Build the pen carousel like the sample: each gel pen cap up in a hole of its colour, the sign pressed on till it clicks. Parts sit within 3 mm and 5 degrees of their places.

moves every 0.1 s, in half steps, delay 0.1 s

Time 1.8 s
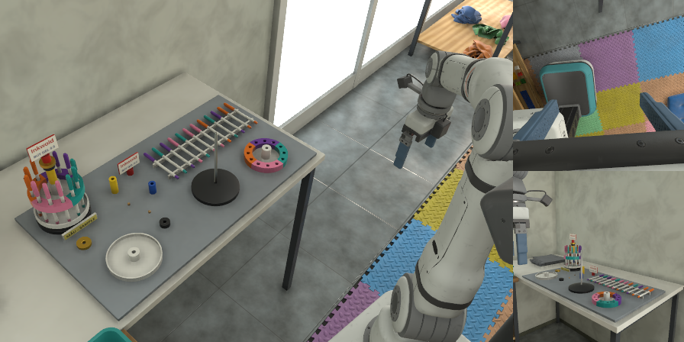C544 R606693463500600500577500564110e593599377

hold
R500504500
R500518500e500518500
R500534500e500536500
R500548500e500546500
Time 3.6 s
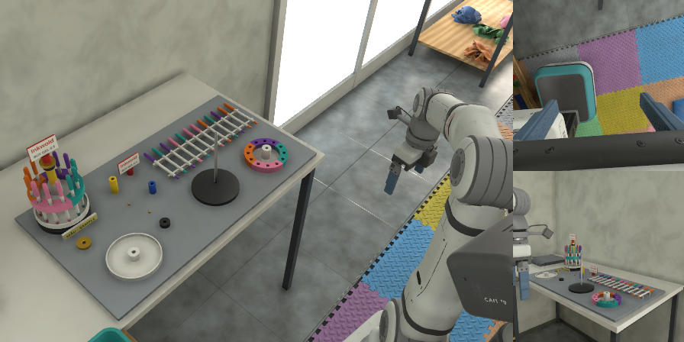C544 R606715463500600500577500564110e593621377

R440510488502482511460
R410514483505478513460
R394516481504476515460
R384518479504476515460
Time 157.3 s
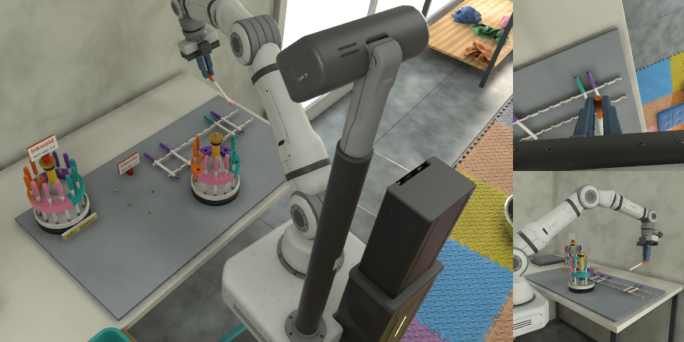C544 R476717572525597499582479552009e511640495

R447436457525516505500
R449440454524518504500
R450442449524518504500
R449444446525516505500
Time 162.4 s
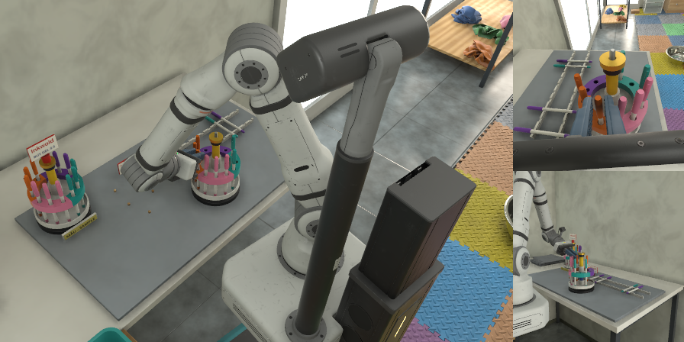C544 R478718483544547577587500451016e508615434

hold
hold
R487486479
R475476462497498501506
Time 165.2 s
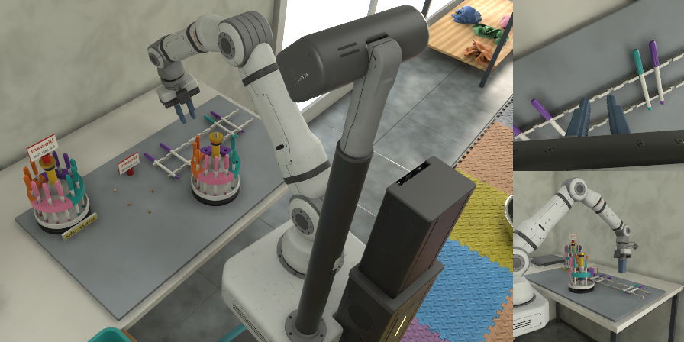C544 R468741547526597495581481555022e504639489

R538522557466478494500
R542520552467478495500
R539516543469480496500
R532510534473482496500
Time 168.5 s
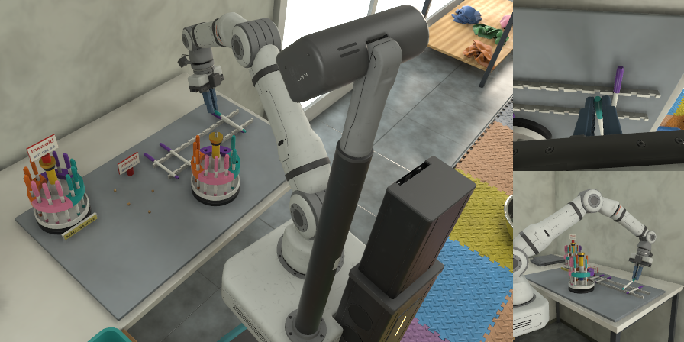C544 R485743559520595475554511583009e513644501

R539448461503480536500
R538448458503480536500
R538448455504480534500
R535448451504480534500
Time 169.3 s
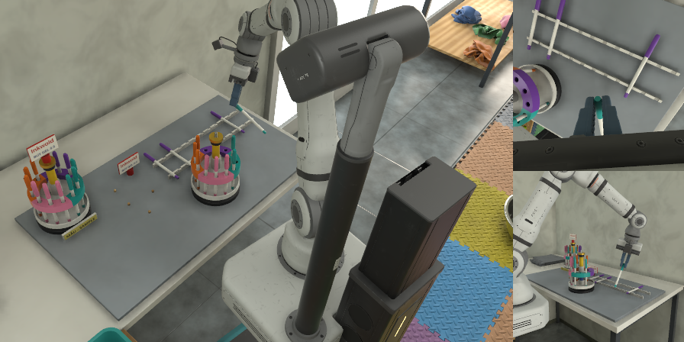C544 R500721541478595479518525595009e537617476

R520448439504478534500
R515450435504480534500
R513452431504480534500
R511452430501478534500
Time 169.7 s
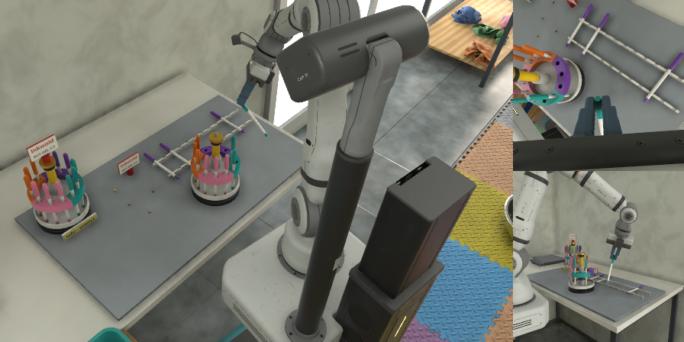C544 R505709526456586477495524597009e546609459

R506454431501478534500
R501454431503480536500
R496456427504480534500
R494460426504478534500
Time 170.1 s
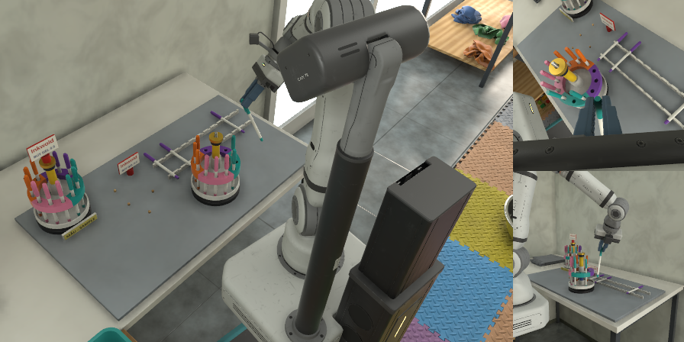C544 R506699512439574470476518595009e549607448

R491466428502478536500
R487472431503480536500
R483480433502480533500
R485498447501482530500
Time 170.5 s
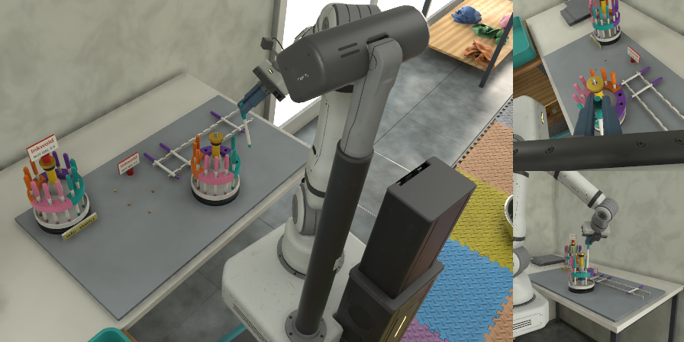C544 R504693497428558462458508591009e550606441

R489514466500486524500
R494520484500492514500
R497516493
R501510498
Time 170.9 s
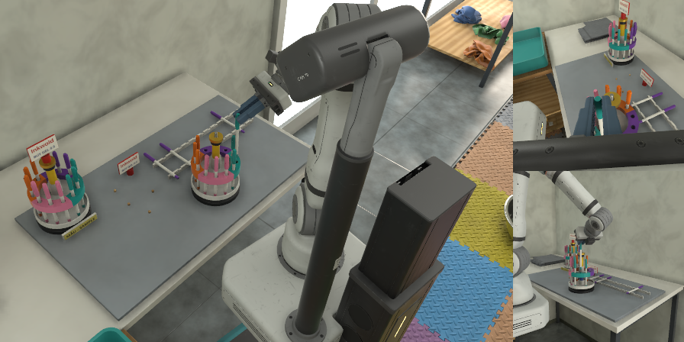C544 R502695490424548456450500587009e550606445

hold
hold
hold
R500506500
R500514500
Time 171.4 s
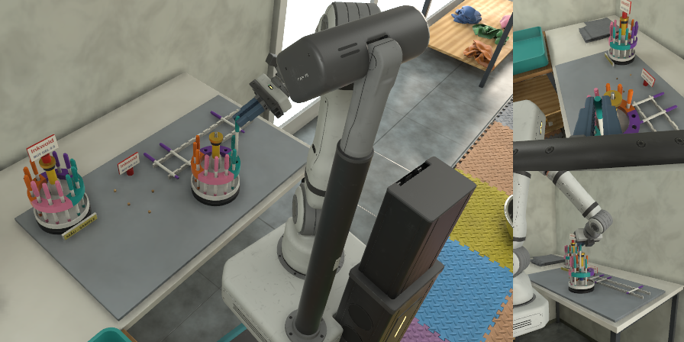C544 R502696490424548456450501587009e550606446

R500520500
R500528500
R500542500
R499556502
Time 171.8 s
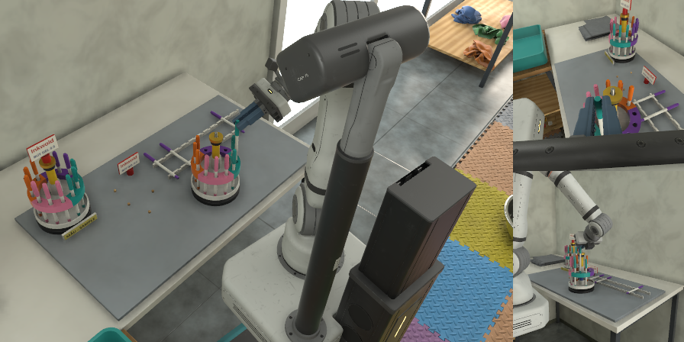C544 R502700490424548456450501587009e550607449

R499566502
R500568500
R501554498
R501536498
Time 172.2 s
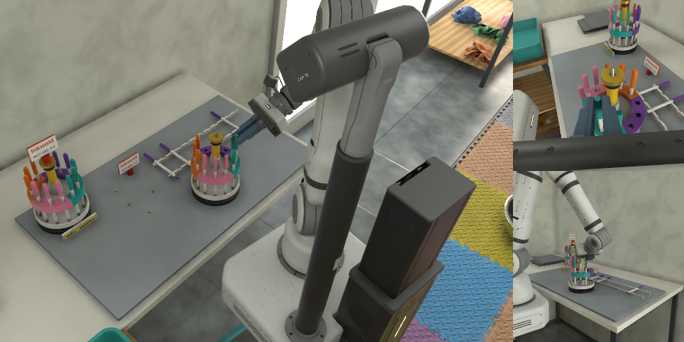C544 R502714490424547456450501587009e549610463

R500516500
hold
hold
hold
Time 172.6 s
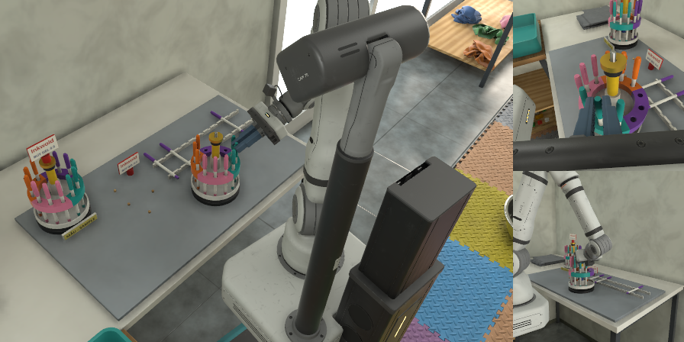C544 R502718490424548456450501587009e549611465

hold
R500500500500498500507
hold
hold
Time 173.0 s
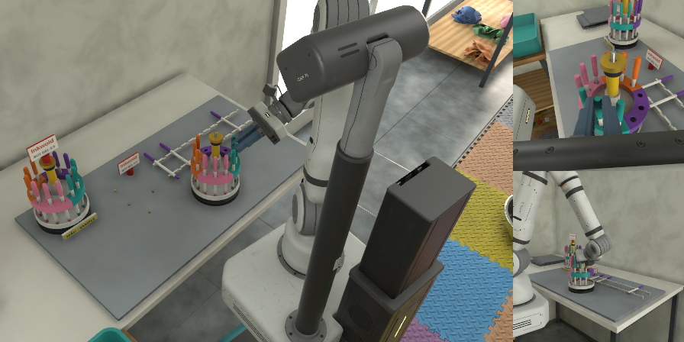C544 R502718490424548455449501586009e549611465

hold
hold
hold
hold
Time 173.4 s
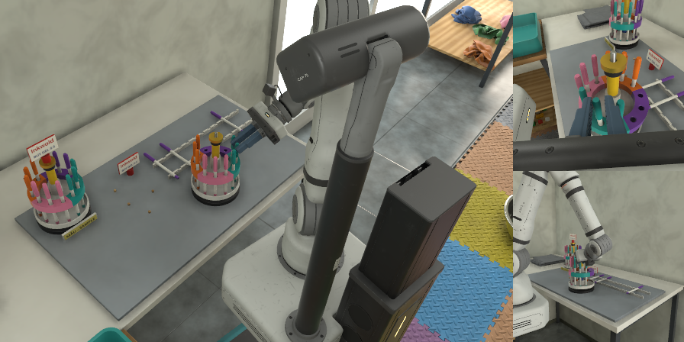C544 R502718490424548455449501586016e549611465

hold
R521488512
R539476524501502498506
R542476534500506490500
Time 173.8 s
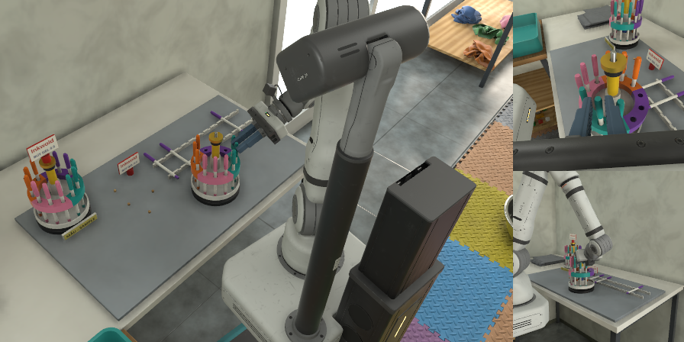C544 R504716492424548455449501586016e551611464

R530484537498510482500
R512498547498514474500
R498510557499518470500
R486518560498520467500
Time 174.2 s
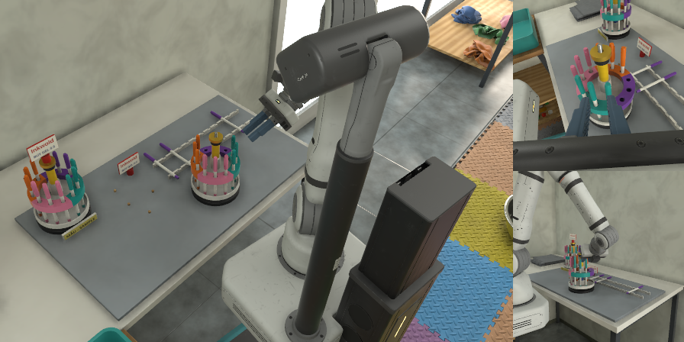C544 R509714501428558461457508590022e551610461

R478522560496520466500
R471526557496520466500
R466528554496520466500
R462528552498520467500
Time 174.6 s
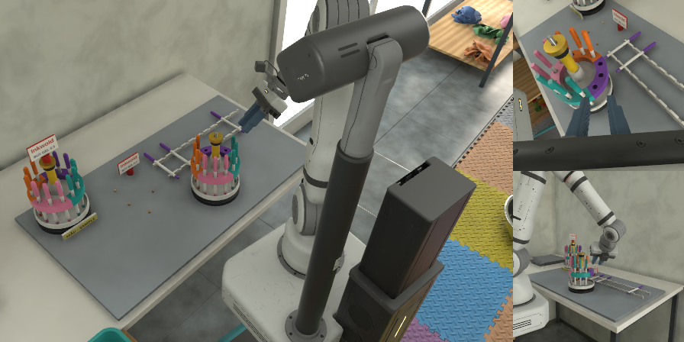C544 R504719513439573469474519595022e546611465

R460528548498520467500
R456530543498520467500
R454530539496520466500
R450530534496520466500
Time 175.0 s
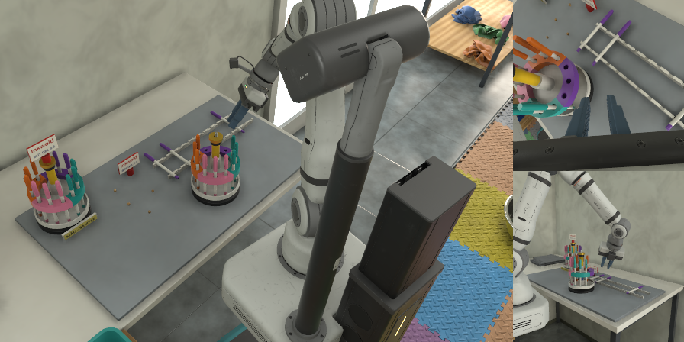C544 R495725522455585475492524597022e539614470

R450528531498520467500
R448528527498520467500
R445528523498522467500
R443530520496522466500
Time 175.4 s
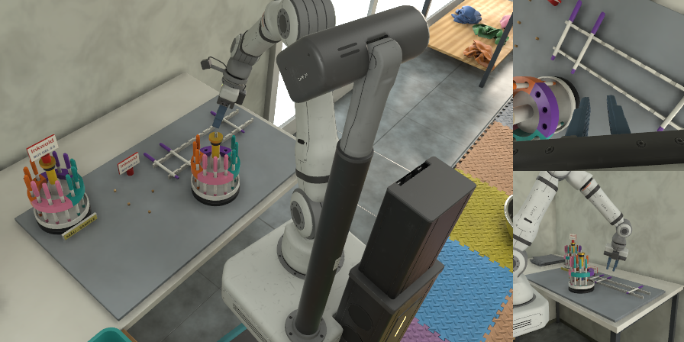C544 R485731529473594478512526596022e529618475

R443528512496520466500
R443528510496520466500
R442526507498520467500
R443526502498520467500
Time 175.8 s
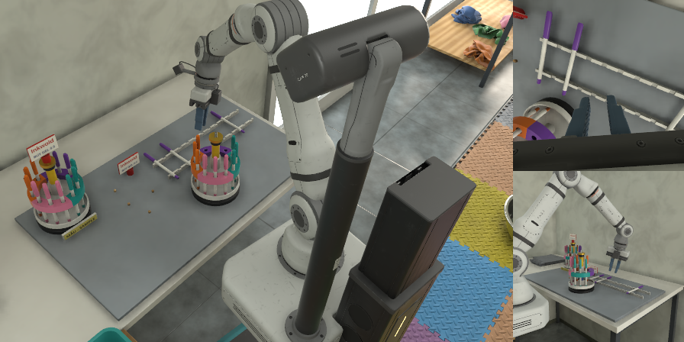C544 R473737531494597478532522592022e516626481

R443526498498520467500
R443524495496520466500
R442522492496520466500
R445520489498520467500
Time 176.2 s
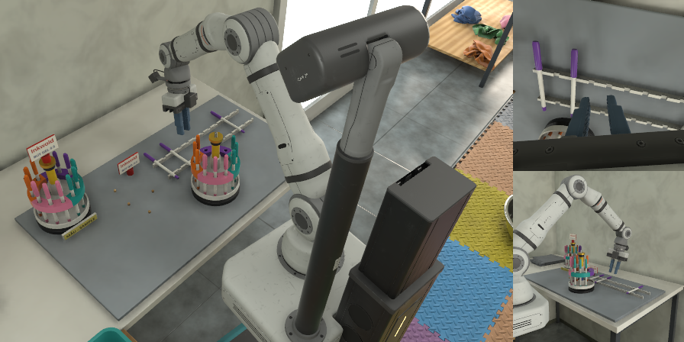C544 R460742531514596476549514586022e502637486

R450520485498520467500
R457516485496518471500
R467512488498516474500
R481506492498510484500
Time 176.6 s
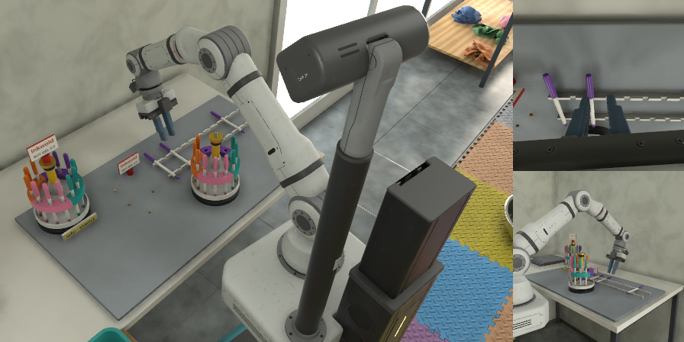C544 R451746528530591472561504579022e493647488

R493500496498504492500
hold
hold
hold
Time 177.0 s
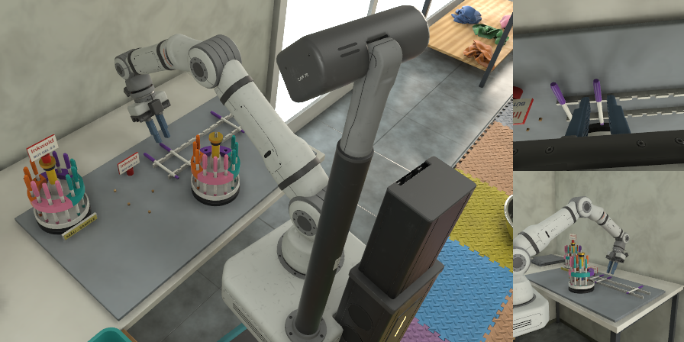C544 R449747527536588470565500576022e489652489

R500516500
R498534499
R498540499
R501532498
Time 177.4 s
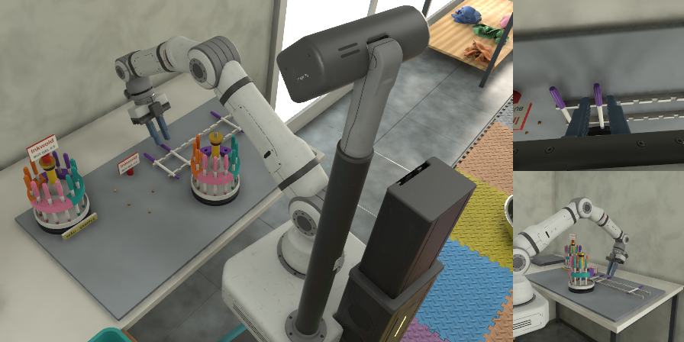C544 R449750527536588470565500576022e488653489

R502516501
hold
R500500500
R501500498502500501485
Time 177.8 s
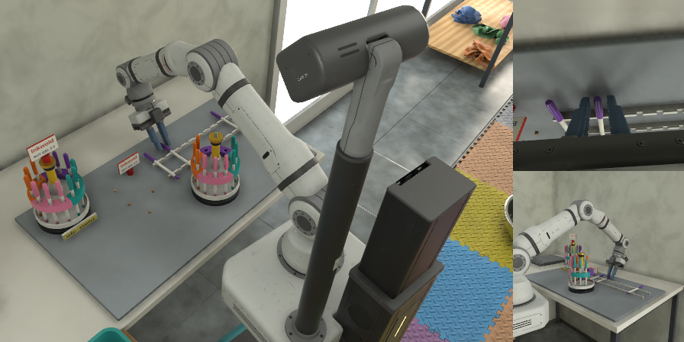C544 R449754527536588470565500576022e487655490

hold
hold
hold
hold
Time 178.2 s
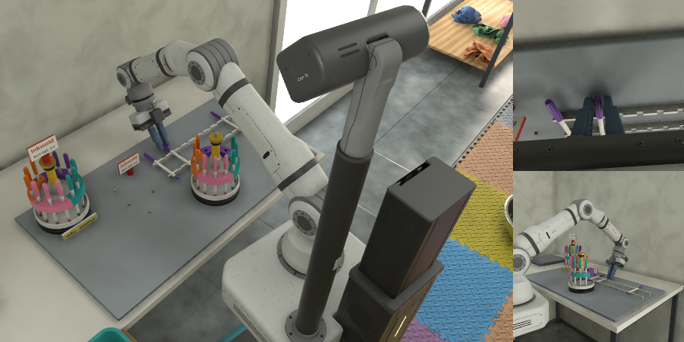C544 R449754527536589470565500576010e487655490

hold
R500498500500500500497
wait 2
R500500500
hold
R500496500
R502480501501498506500
R503462502501494513500
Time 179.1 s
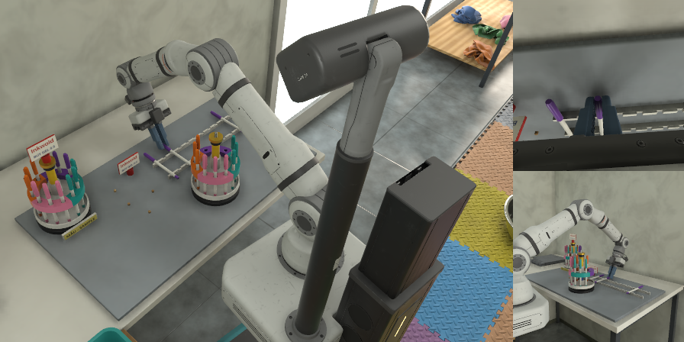C544 R449753527535589470564500576009e488653489

R513452506501486523500
R521452512501482530500
R527452514504480534500
R533452512503480536500
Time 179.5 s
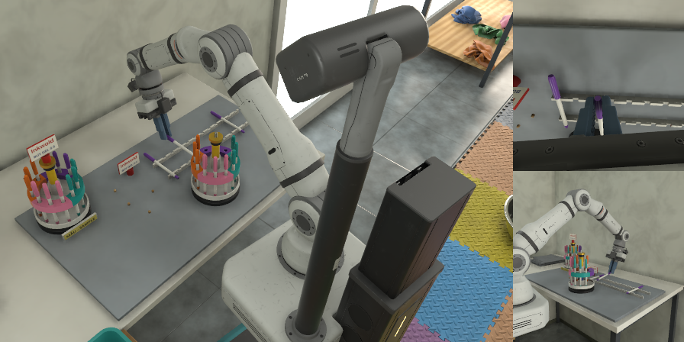C544 R452744529522594474556509582009e494644487

R534452511503480536500
R535452509504480534500
R534450504504480534500
R536450500504480534500
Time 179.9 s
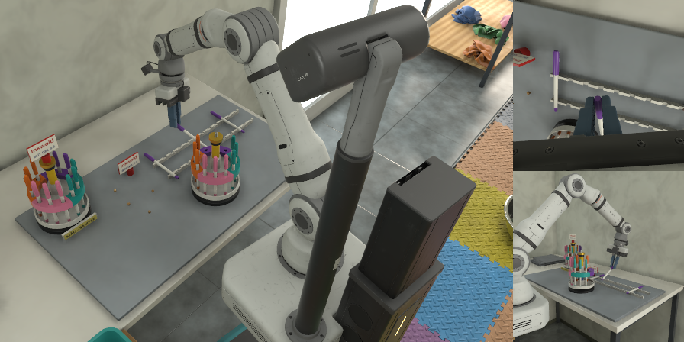C544 R459733531499598478537520591009e511628481

R537448499503480536500
R535448495502480536500
R533448491504480534500
R532448488504480534500
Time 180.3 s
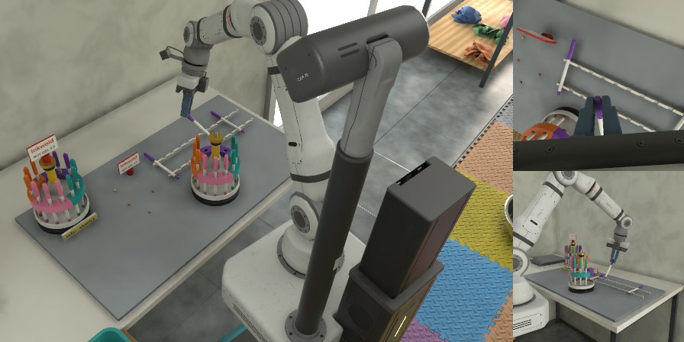C544 R466724531480596479520525595009e521621476

R531446482504480534500
R530446477503480536500
R528448473503478536500
R527450470504478534500
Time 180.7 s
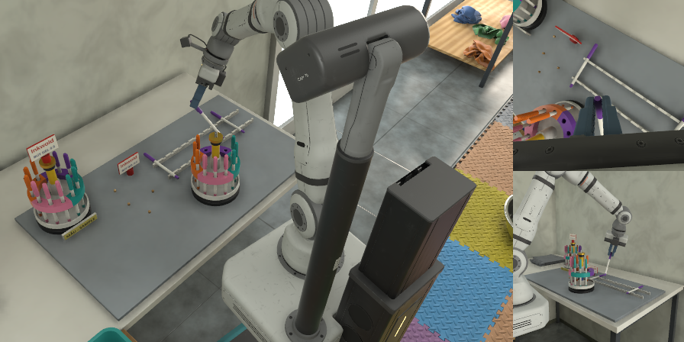C544 R473711526457587476497525597009e533613467

R524450465504480534500
R522450460504480534500
R519452457503480536500
R517456454503478536500
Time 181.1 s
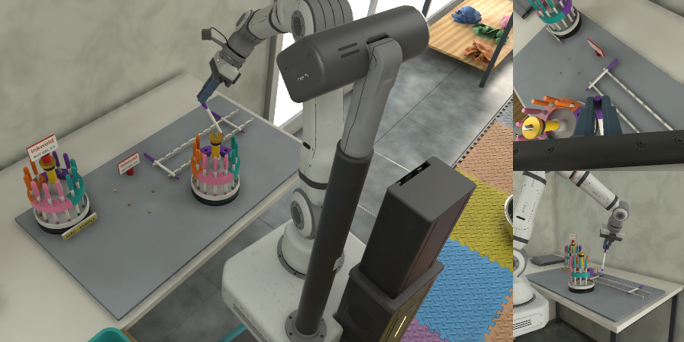C544 R478701518441575471478519596009e540610459

R512460450503478536500
R511464447504480534500
R508470445504480534500
R505480446502480533500
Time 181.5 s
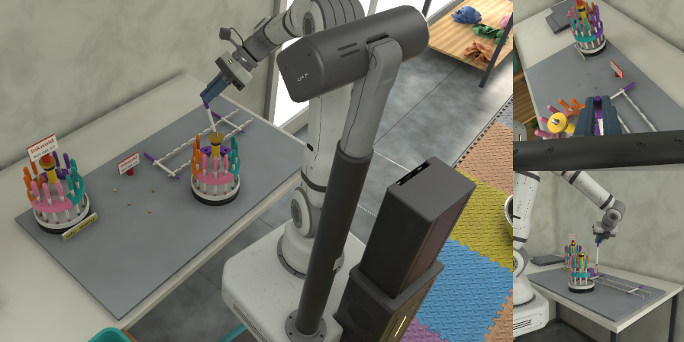C544 R480694509430562464462511592009e543608454

R502498458501482530500
R501516474500486524500
R499522487500490514500
R499518494
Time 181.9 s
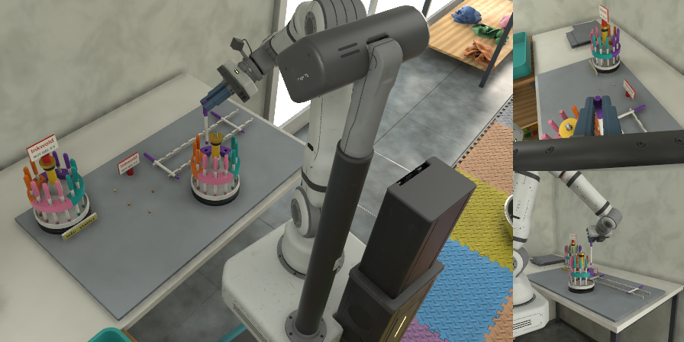C544 R481695501424547456450501587009e544609456

hold
hold
hold
R500506500
R500514500
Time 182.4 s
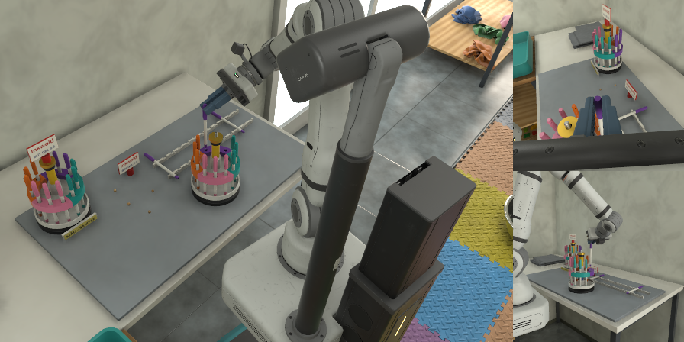C544 R481696501424547455450501586009e544609457

R499522502
R499528502
R500542500
R502556501
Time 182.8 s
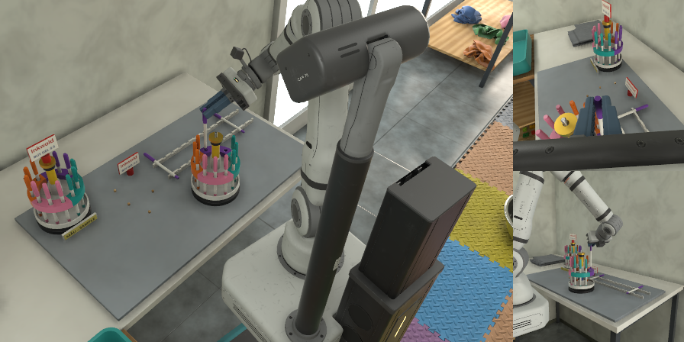C544 R481701501424547455449501586009e543610462

R502566501
R500568500
R501554498
R501536498
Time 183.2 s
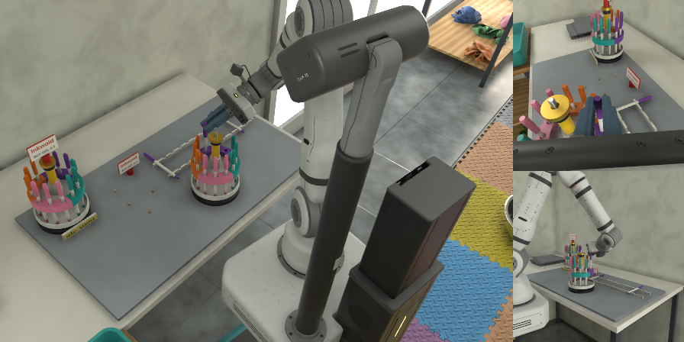C544 R481713501424547455449501586009e541613469

R500516500
R500504500
R500500500
hold
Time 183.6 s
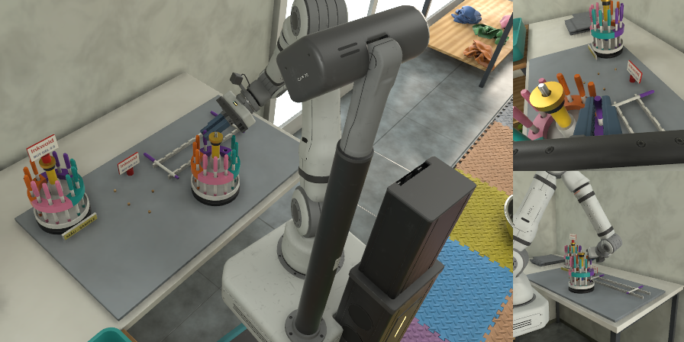C544 R481718501424547455449501586009e540615473

R500500500502500501507
hold
hold
hold
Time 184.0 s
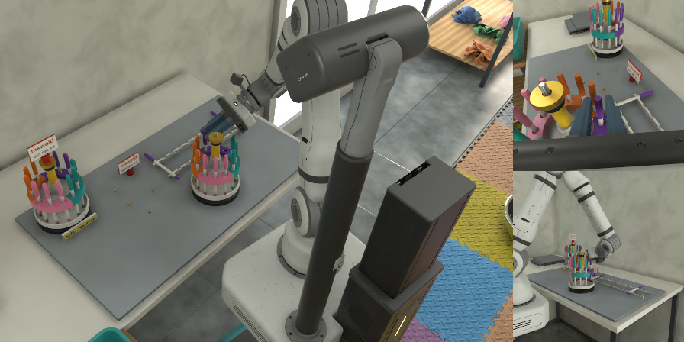C544 R481718501424547455449500586016e540615473

hold
hold
hold
R521486512
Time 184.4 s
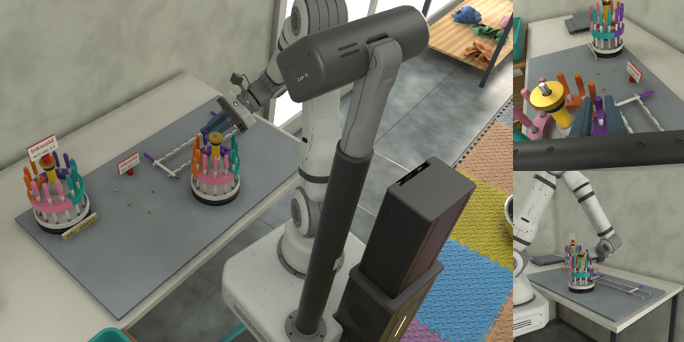C544 R481718501424547455449500586016e540615473

R539476524499502497506
R541476532500506490500
R528486534498510482500
R511500541498514474500
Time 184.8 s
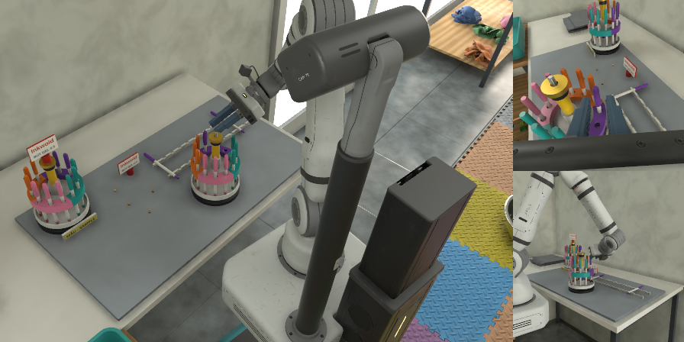C544 R487714506425550457452503588022e543614471

R497510547497518469500
R484518549496520466500
R477522548496520466500
R472524544496520466500
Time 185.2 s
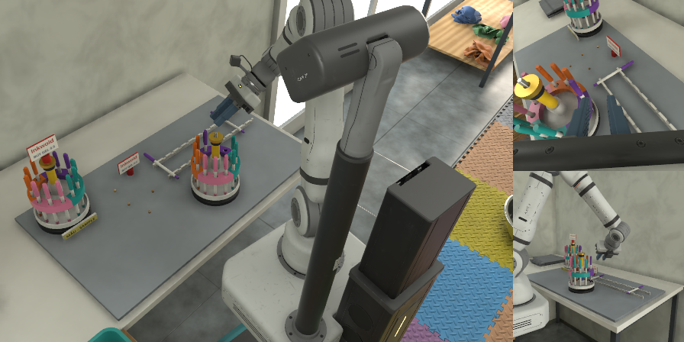C544 R486717516434567466467515593022e541614470

R468526541498520467500
R462528535498520467500
R461530532496520466500
R460530526496520466500
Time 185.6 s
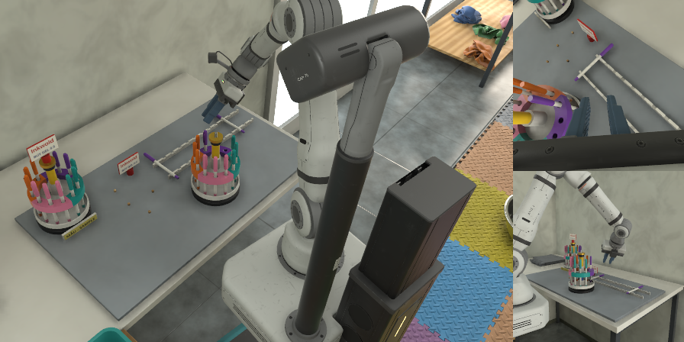C544 R479722523446579472483522596022e537615472

R458530522498520467500
R456530516498520467500
R455530513496520466500
R454530507496520466500
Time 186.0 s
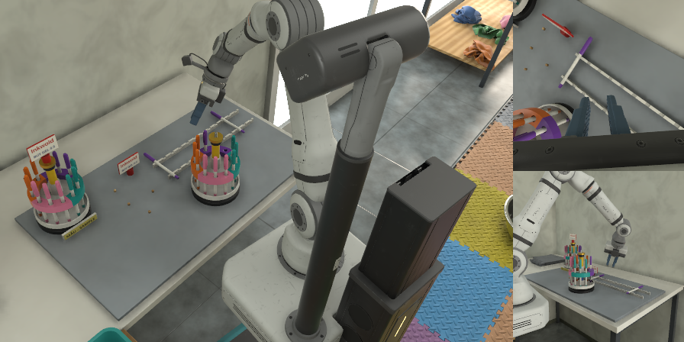C544 R470729528463590477503526597022e528618475

R454528503496520466500
R455528499499520466500
R455528496499522466500
R453528490496522466500
